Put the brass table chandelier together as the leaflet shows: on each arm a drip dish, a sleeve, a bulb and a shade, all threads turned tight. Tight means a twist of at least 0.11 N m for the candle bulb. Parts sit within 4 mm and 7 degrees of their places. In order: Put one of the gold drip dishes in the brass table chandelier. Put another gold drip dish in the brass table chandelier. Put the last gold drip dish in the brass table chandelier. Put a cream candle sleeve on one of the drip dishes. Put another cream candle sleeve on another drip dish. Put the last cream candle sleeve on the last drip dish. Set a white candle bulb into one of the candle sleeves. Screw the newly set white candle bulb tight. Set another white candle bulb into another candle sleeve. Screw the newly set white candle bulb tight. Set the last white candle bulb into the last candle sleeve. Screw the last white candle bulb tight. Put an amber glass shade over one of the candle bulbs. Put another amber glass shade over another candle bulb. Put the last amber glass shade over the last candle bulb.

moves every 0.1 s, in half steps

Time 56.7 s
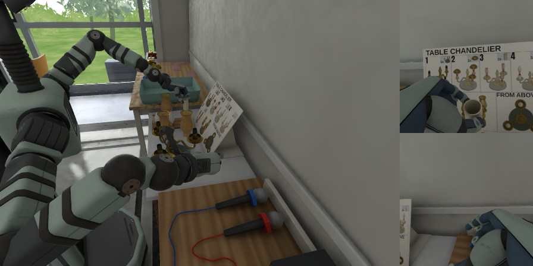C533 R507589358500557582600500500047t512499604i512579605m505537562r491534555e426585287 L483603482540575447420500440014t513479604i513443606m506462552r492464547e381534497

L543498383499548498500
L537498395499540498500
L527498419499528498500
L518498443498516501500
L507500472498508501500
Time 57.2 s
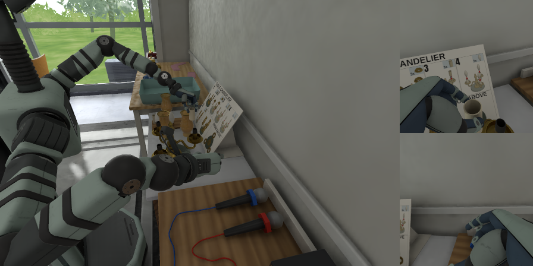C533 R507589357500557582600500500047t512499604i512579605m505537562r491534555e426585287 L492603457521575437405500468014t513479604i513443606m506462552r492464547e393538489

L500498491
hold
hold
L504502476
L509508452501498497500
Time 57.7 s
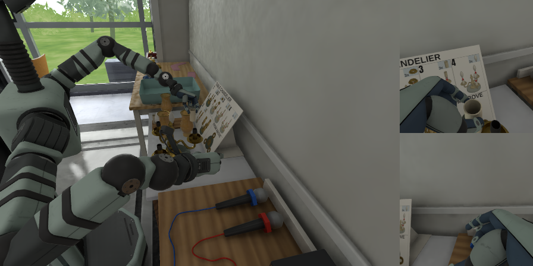C533 R507589358500557582600500500047t512499604i512579605m505537562r491534555e426585287 L493603455520574436405500469014t513479604i513443606m506462552r492464547e394538488

L510514445
L509518456
L504520476
L499520494
L496518502
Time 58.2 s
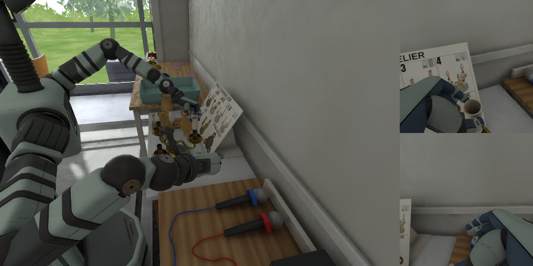C533 R507589357500557582600500500047t512499604i512579605m505537562r491534555e426585287 L495608445521574437405501468014t513479604i513443606m506462552r492464547e399540484

L496514502
L498508501
hold
hold
hold
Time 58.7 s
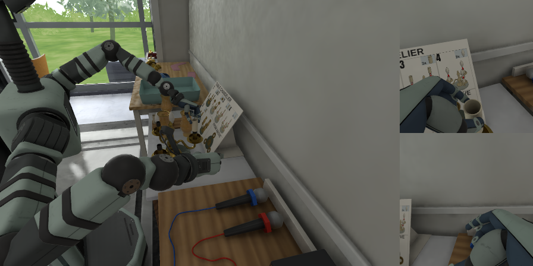C533 R507589358500557582600500500047t512499604i512579605m505537562r491534555e426585287 L495610446522574437405501468014t513479604i513443606m506462552r492464547e400541484

L496518500
L496540500
L496552500
L496550502
L496540502
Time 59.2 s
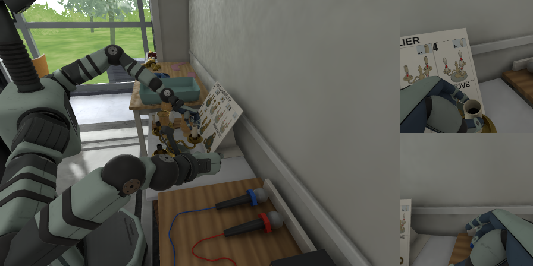C533 R507589358500557582600500500047t512499604i512579605m505537562r491534555e426585287 L495619445521574437405500469014t513479604i513443606m506462552r492464547e402547484

L496526502
L496510502
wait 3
Lt500496499i500505499
Lt499500500i499500500
Lt500501500i500499500
L496498502
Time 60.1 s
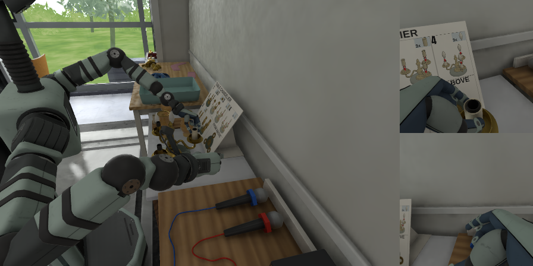C533 R507589358500557582600500500047t512499604i512579605m505537562r491534555e426585287 L495623446522574437405501468015t513480604i512442606m506462552r492464547e403549485

L492480512t500501500i501499500
L486462526t500499500i500501500
L470456545t500503500i500497500
L454464558t500507500i500493500m500501504r500501503
L438476575t500509500i500491500m500501505r500502505e441478554
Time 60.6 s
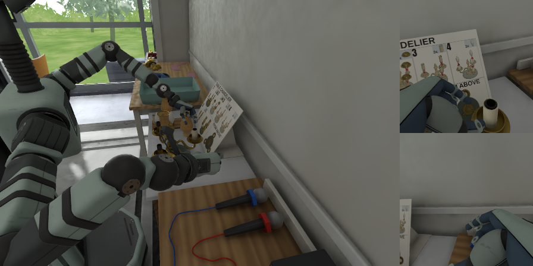C533 R507589358500557582600500500047t512499604i512579605m505537562r491534555e426585287 L488615456522574437405501468021t513484604i513437606m506463554r492464548e396543490

L426488587t500506500m500500506r500502506e431486560
L418496595m500500505r500501505e425492561
L414498595m500500505r500500504
L412498596500500500500r500500503
L414498595500496500500
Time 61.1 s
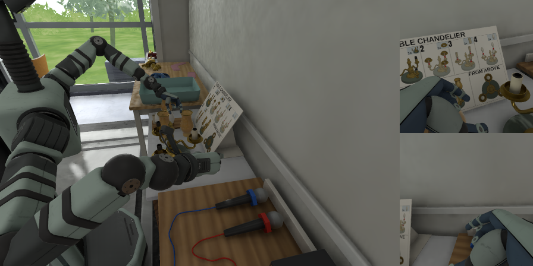C533 R507589358500557582600500500047t512499604i512579605m505537562r491534555e426585287 L469614478522574437405501468028t513488604i513433606m506463561r492466555e375540505

L413500597497490499500
L412502596495484498500
L412508596493480499500
L412512596493478499500
L415524592492478497500
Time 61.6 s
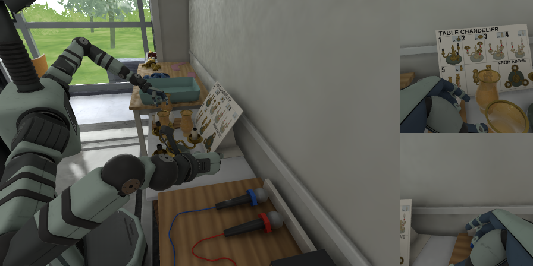C533 R507589358500557582600500500047t512499604i512579605m505537562r491534555e426585287 L444616505534571438412500453028t513488604i513433606m506463562r492466555e350543514

L417534591494476496500
L417546589494476496500
L422552584494478496500
L430556574494482496500e444554508
L441554563497484497500e461552507
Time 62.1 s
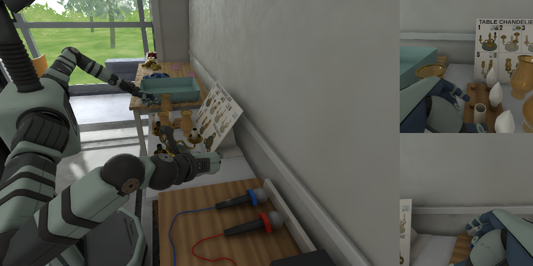C533 R507589358500557582600500500047t512499604i512579605m505537562r491534555e426585287 L425629526548565442423500437028t513488604i513433606m506463562r492466555e331555517

L456546547497490499500e476542505
L470534531499494498500e490526502
L484518514
L494504505500498500500
hold
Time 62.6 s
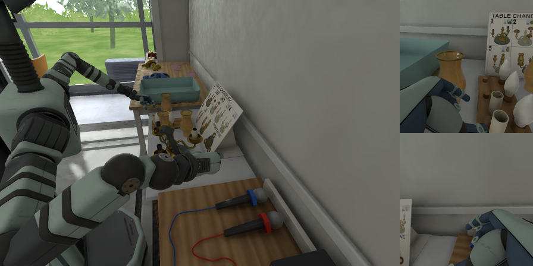C533 R507589358500557582600500500047t512499604i512579605m505537562r491534555e426585287 L420635532551565443425500433028t513488604i513433606m506463562r492466555e328561518

L499498498
L500500496
L504506485
L510514473
L516522468
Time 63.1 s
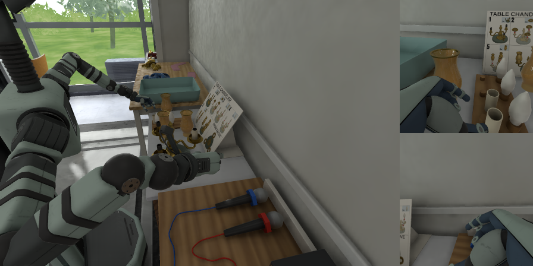C533 R507589358500557582600500500047t512499604i512579605m505537562r491534555e426585287 L422637529551565443426500433028t513488604i513433606m506463562r492466555e329561518

L523526468
L524530467
L523530469
L518524476
L512518483
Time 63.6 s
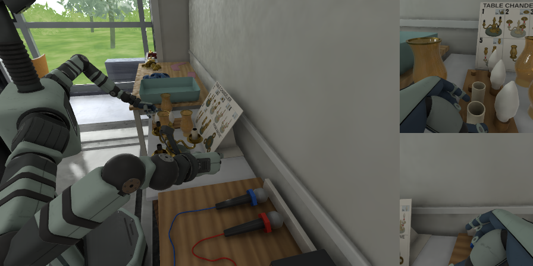C533 R507589358500557582600500500047t512499604i512579605m505537562r491534555e426585287 L427644522551565443425500433028t513488604i513433606m506463562r492466555e337564520

L507508490
hold
hold
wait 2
L498500501t500498500i500502500
L497500503t500495500i500506500
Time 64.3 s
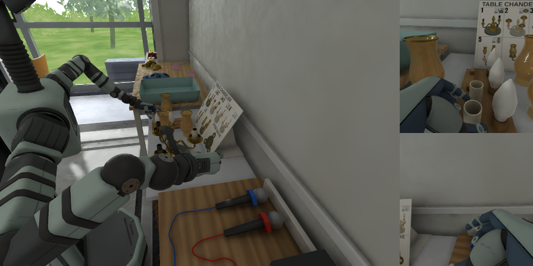C533 R507589358500557582600500500047t512499604i512579605m505537562r491534555e426585287 L428646521551565443426500433027t513488604i513433606m506463562r492466555e339565520

Lt500491500i500509500
Lt500489500i500511500
Lt500490500i500507499
Lt499497500i500507500
Li501505499
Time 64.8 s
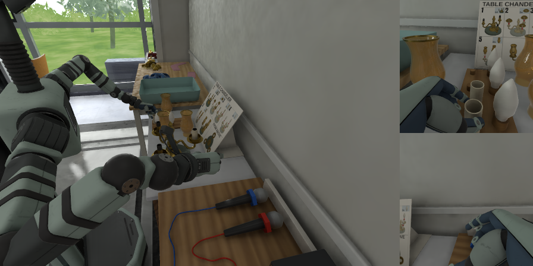C533 R507589358500557582600500500047t512499604i512579605m505537562r491534555e426585287 L428645521551565443426500433014t513479605i512443606m506463562r492466555e339565520

Lt500495498i501509498m500500499r500500498
Lt501492498i501509497m500500497
Lt501489497i501510497r500500497
Li501509498m500500497
L497494499t501490498m500500497r500500498
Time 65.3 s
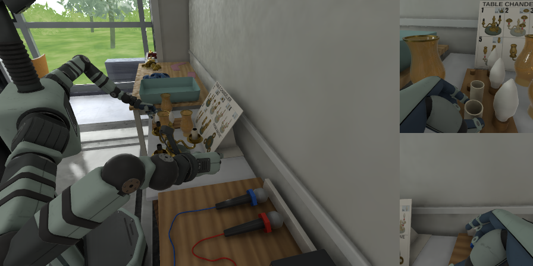C533 R507589358500557582600500500047t512499604i512579605m505537562r491534555e426585287 L428645521551565443426500433013t513479604i512444605m506463559r492466552e339565520

L497478499r500500498
L497458499
L497446499m500500497r500500498
L497442497
L496444486500502500500r500500498
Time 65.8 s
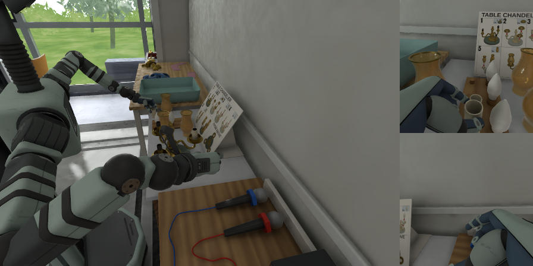C533 R507589358500557582600500500047t512499604i512579605m505537562r491534555e426585287 L428634521551565443426500433013t513479604i512444606m506463555r492466550e333560519

L491448471500506500500m500500498r500499498
L483454439500512500500e462484489
L479460411500516500500e461482487
L482464389500520500500
L491468381500524500500m500499499r500499499
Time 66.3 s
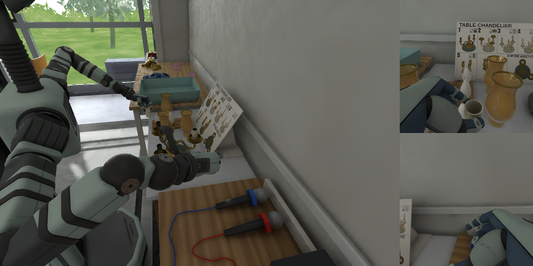C533 R507589358500557582600500500047t512499604i512579605m505537562r491534555e426585287 L424623500543565437418500443013t513479604i512444606m506463553r492465548e325554515

L507468376500526500500
L520468376500526500500
L530470378497526499500
L534468379497524499500
L539466379499522498500
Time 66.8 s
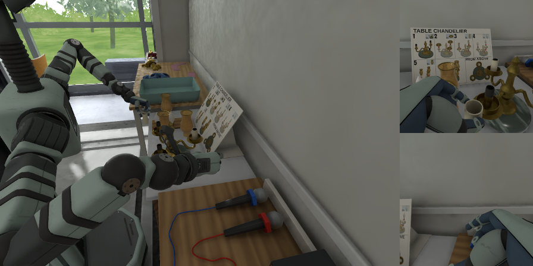C533 R507589358500557582600500500047t512499604i512579605m505537562r491534555e426585287 L430616471530564429408500461014t513479604i512444606m506462552r492464547e339545515

L544466381500518500500
L550466384
L556468388
L564468391499500498500
L570468399
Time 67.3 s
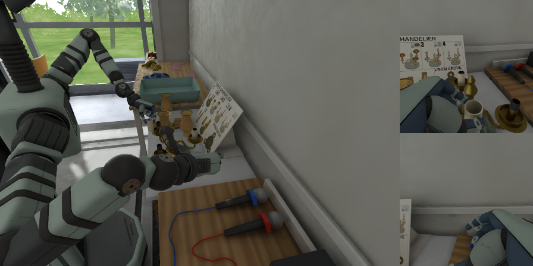C533 R507589358500557582600500500047t512499604i512579605m505537562r491534555e426585287 L446607439524565427405500469014t513479604i512444606m506462552r492464547e368532503

L572470412
L570474426
L555480446
L539486465
L519490485
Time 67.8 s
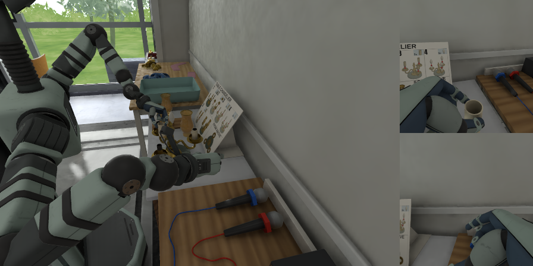C533 R507589357500557582600500500047t512499604i512579605m505537562r491534555e426585287 L462602423524564427405500469014t513479604i512444606m506462552r492464547e385526486

hold
hold
hold
L490502478
L484508457501500497500
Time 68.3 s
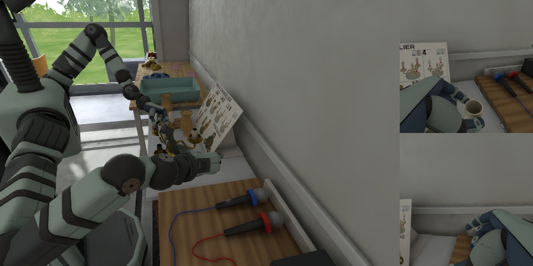C533 R507589358500557582600500500047t512499604i512579605m505537562r491534555e426585287 L461603420524564427405500469014t513479604i512444606m506462552r492464547e386526484

L481514449
L484518461
L491522480
L496520495e520522504
L498518501e515522509
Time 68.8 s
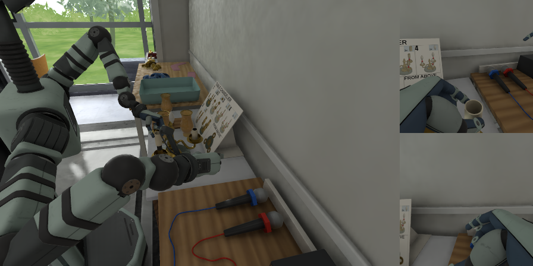C533 R507589358500557582600500500047t512499604i512579605m505537562r491534555e426584287 L459608413525565428405501469014t513479604i512444606m506462552r492464547e392528480

L496514502e511516504
L496508500e506508499
Le504504498
hold
hold
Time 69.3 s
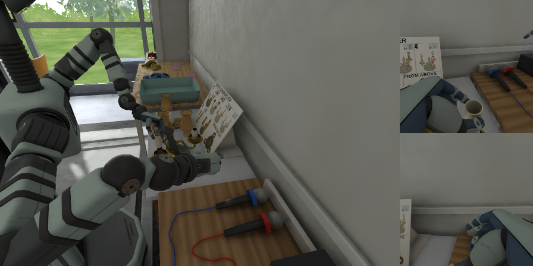C533 R507589357500557582600500500047t512499604i512579605m505537562r491534555e426585287 L459609413525565428405501469014t513479604i512444606m506462552r492464547e393530480

L498520501
L497540499
L497552499
L498550501
L498538501
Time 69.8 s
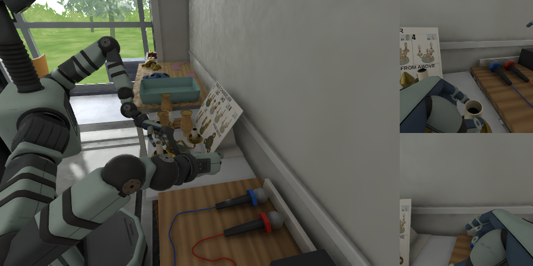C533 R507589358500557582600500500047t512499604i512579605m505537562r491534555e426585287 L459620413525565428405501469014t513479604i512444606m506462552r492464547e399537481

L498526501
L497512499
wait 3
Lt501495499i501505499
Lt499500500i500501500
Lt500501500i500499500
